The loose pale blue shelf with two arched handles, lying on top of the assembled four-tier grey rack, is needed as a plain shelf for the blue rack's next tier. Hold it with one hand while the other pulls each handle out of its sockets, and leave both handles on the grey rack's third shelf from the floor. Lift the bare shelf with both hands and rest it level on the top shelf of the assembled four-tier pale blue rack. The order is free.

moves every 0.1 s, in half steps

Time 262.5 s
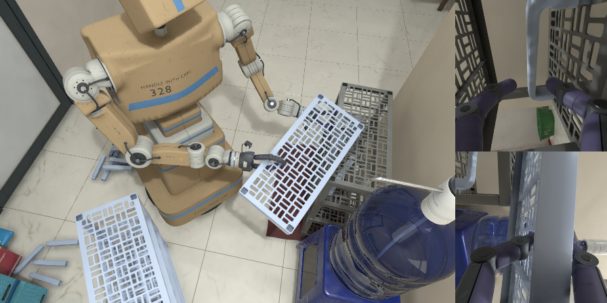C557 R543735389599499484499400500000t500504639i500517649e418727400 L619774469596511474489599503033t500525646i500476647e520731520

L435488538488498501500t500512500i500488500
L450492534478496503500
L470496530473494506500
L482500529469492509500
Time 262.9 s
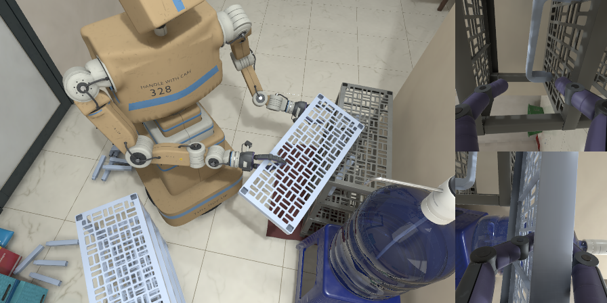C557 R543735389599499484499400500000t500504639i500517649e418727400 L607772478596511475486598489055t500536646i500465647e512729528

L487500526467492510500
L489500525467492510500
L489500525467494510500
L487502526467494510500
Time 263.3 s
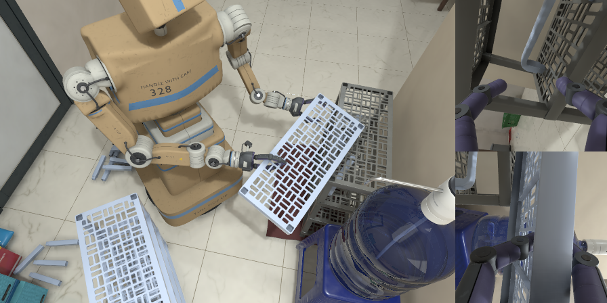C557 R544735389599499484499400500000t500504639i500517649e418727400 L605773483597513478480592467056t500537646i500464647e507729530

L487502526467492510500
L489502525467492510500
L491502525467492510500
L494502526467492510500
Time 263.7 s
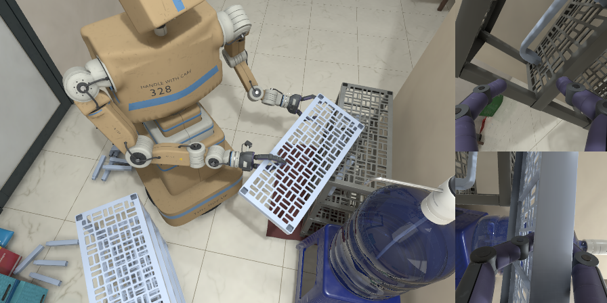C557 R544735389599499484499400500000t500504639i500517649e418727400 L602774489597515480476578442056t500537646i500464647e503728531

L500502525465492510500
L503502524465492510500
L509502522470494511500
L513502522470494511500
